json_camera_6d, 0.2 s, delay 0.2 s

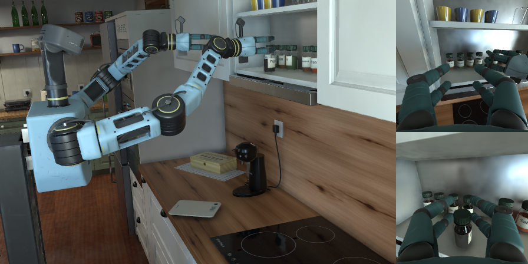R 236 -302 1521, 82 -19 53, 56 15 -81, 27, tips 19 -22 131, 19 21 131, -19 23 131, -19 -23 131. L 51 -330 1627, 100 -2 10, 10 21 -97, 42, tips 19 29 131, 19 -29 131, -19 -29 131, -19 29 131. Camera 1687, -6 -97 -22
{"right": {"position": [0.236, -0.302, 1.521], "rotation": [-0.072, -0.970, -0.232, 0.562, 0.153, -0.813], "gripper": 0.027, "thumb": [0.019, -0.022, 0.131], "index": [0.019, 0.021, 0.131], "middle": [-0.019, 0.023, 0.131], "ring": [-0.019, -0.023, 0.131]}, "left": {"position": [0.051, -0.330, 1.627], "rotation": [0.004, -0.977, -0.214, 0.098, 0.213, -0.972], "gripper": 0.042, "thumb": [0.019, 0.029, 0.131], "index": [0.019, -0.029, 0.131], "middle": [-0.019, -0.029, 0.131], "ring": [-0.019, 0.029, 0.131]}}

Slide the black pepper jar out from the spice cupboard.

{"right": {"position": [0.237, -0.301, 1.522], "rotation": [-0.071, -0.970, -0.231, 0.562, 0.153, -0.813], "gripper": 0.060, "thumb": [0.019, -0.038, 0.131], "index": [0.019, 0.038, 0.131], "middle": [-0.019, 0.028, 0.130], "ring": [-0.019, -0.028, 0.130]}, "left": {"position": [0.052, -0.330, 1.627], "rotation": [0.005, -0.977, -0.215, 0.098, 0.214, -0.972], "gripper": 0.042, "thumb": [0.019, 0.029, 0.131], "index": [0.019, -0.029, 0.131], "middle": [-0.019, -0.029, 0.131], "ring": [-0.019, 0.029, 0.131]}}
